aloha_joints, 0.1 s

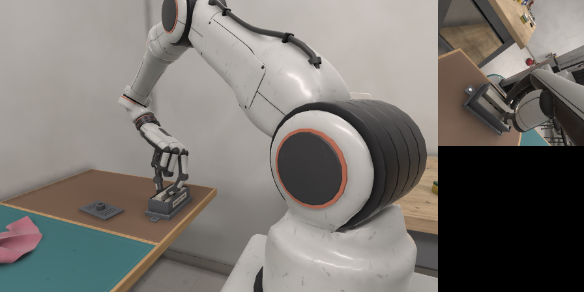R joints 30 51 69 -52 125 97, 510 -290 893, -3 30 -95, -100 -9 0, 17, tips 20 47 177, 34 86 178, 9 86 178, -15 61 79, -31 60 72. Torso joints 531. Base. Camera 73 283 1190, 41 -88 -23, -91 -42 0
[0.517, 0.884, 1.198, -0.915, 2.178, 1.694, 0.13, 0.020, 0.047, 0.177, 0.034, 0.086, 0.178, 0.009, 0.086, 0.178, -0.015, 0.061, 0.079, -0.031, 0.060, 0.072, 0.531, 0.000, 0.000, 0.000]

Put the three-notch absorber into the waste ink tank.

[0.517, 0.884, 1.198, -0.915, 2.178, 1.693, 0.19, 0.020, 0.042, 0.177, 0.034, 0.091, 0.178, 0.009, 0.090, 0.178, -0.015, 0.059, 0.084, -0.031, 0.058, 0.077, 0.531, 0.000, 0.000, 0.000]
